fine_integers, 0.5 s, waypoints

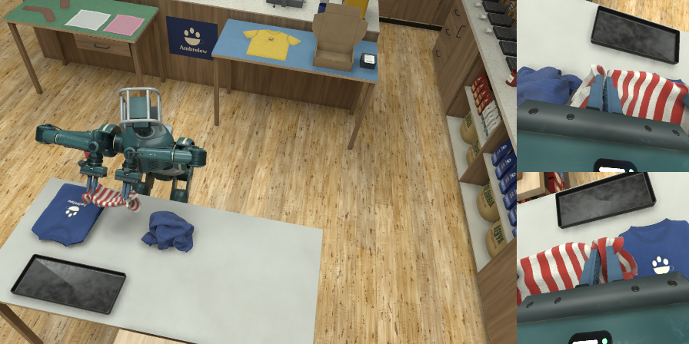R 429 -119 1096, 67 0 -74, -1 -100 0, 13. L 426 49 1098, 67 -1 -74, 0 -100 1, 4. Base. Camera 1460 759 2618, -66 -6 -75, -18 98 7
42928,-11875,109580,-29294,114,-11329,1252,42625,4880,109826,29236,114,11261,389,0,0,0

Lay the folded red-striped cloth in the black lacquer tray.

42927,-11863,109582,-29294,110,-11330,713,42625,4890,109832,29234,120,11260,505,751,-7426,-20
